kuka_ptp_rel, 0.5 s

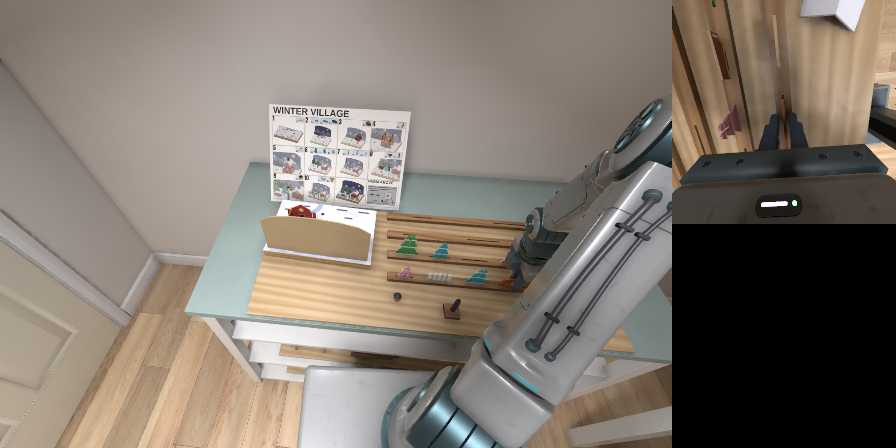R joints 42 37 7 118 -29 23 -97, 416 -287 844, -1 -14 -99, -100 5 0, 14. Torso joints 535. Base. Camera 0 154 1542, 64 3 -77, 5 -100 0

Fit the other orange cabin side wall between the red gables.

PTP_REL {A1 -0.01, A2 0.01, A3 0.01, A4 -0.05, A5 0.01, A6 0.02, A7 0.00}
GRIP(0.0)
